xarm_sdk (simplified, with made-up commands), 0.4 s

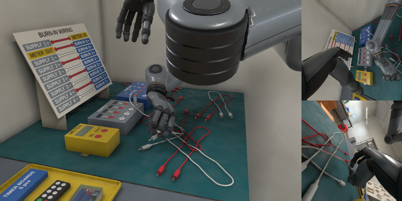R 436 84 49, 20 55 -81, -67 68 29, 0, tips 17 33 108, 25 55 110, 6 45 63, -14 43 57. L 490 76 332, 12 18 -98, -62 78 7, 96, tips 17 13 122, 29 -106 123, 6 -107 125, -18 -107 121. Base. Camera 252 762 424, 26 -90 -35, -96 -28 0
right.set_servo_cartesian([435.6, 84.2, 48.8, 160.1, 30.2, -145.4])
right.set_gripper_position(2)
right.move_thumb(17.1, 33.3, 108.4)
right.move_index(24.6, 54.7, 109.5)
right.move_middle(5.6, 45.2, 63.3)
right.move_ring(-13.6, 43.0, 56.7)
left.set_servo_cartesian([490.1, 75.6, 332.3, 176.1, 11.5, -142.3])
left.set_gripper_position(850)
left.move_thumb(16.9, 12.6, 122.0)
left.move_index(29.1, -106.0, 123.5)
left.move_middle(5.6, -106.9, 124.6)
left.move_ring(-18.0, -107.0, 121.0)
base.move(0.0, 0.0, 0.0)

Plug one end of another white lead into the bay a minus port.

right.set_servo_cartesian([453.0, 36.6, 65.0, 158.9, 15.1, -154.4])
right.set_gripper_position(3)
right.move_thumb(19.4, 46.3, 102.2)
right.move_index(23.6, 43.0, 102.2)
right.move_middle(5.6, 45.0, 63.7)
right.move_ring(-13.4, 42.5, 56.0)
left.set_servo_cartesian([490.0, 75.6, 332.3, 176.1, 11.5, -142.3])
